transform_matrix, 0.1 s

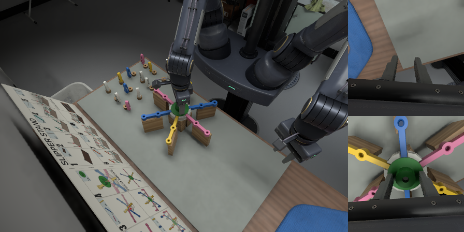R 443 -17 140, 0 0 -100, -53 -85 0, 51. L 395 379 209, 0 0 -100, -40 -92 0, 32. Base. Camera 814 332 817, -39 -41 -83, -70 71 -2
right matrix: 0.851 -0.525 -0.001 0.443 -0.525 -0.851 -0.003 -0.017 0.001 0.003 -1.000 0.140; gripper: 0.051
left matrix: 0.915 -0.402 0.001 0.395 -0.402 -0.915 -0.003 0.379 0.002 0.002 -1.000 0.209; gripper: 0.032
base: 0.000 0.000 0.000

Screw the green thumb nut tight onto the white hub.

right matrix: 1.000 -0.012 0.000 0.443 -0.012 -1.000 -0.004 -0.017 0.000 0.004 -1.000 0.139
left matrix: 0.915 -0.402 0.001 0.395 -0.402 -0.915 -0.002 0.379 0.002 0.002 -1.000 0.209
